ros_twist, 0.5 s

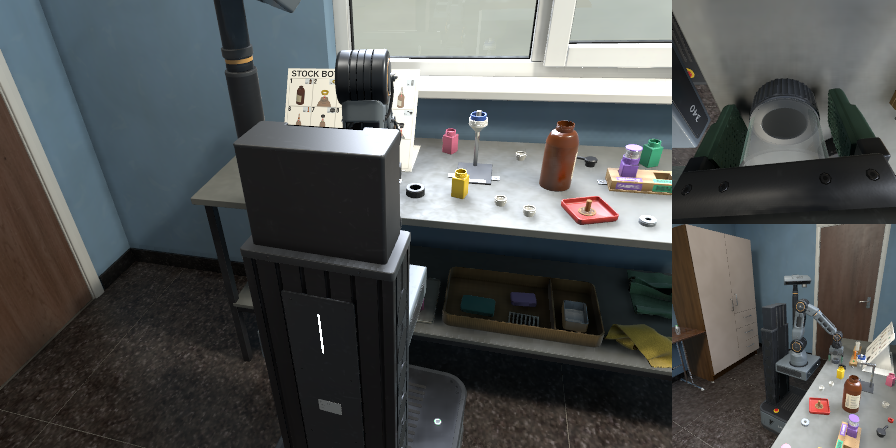R 350 48 24, 1 -1 -100, 98 17 0, 76. Base. Camera -761 -269 682, 78 32 -54, 34 -94 -7

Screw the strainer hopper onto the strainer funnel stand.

twist: {linear: {x: 0.000, y: 0.000, z: 0.000}, angular: {x: 0.00, y: 0.00, z: 0.00}}
gripper: {position: 0.046}
cmd_vel: {linear: {x: 0.000, y: 0.000}, angular: {z: 0.000}}
